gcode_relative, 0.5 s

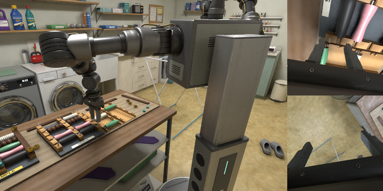R 338 -187 453, 0 0 -100, 0 100 0, 110. L 226 531 100, 0 1 -100, 89 46 1, 44. Base. Camera -610 589 582, 85 -34 -40, -36 -93 1

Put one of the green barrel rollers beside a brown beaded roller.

T2 G91 G1 X15.5 Y-72.8 Z-18.5
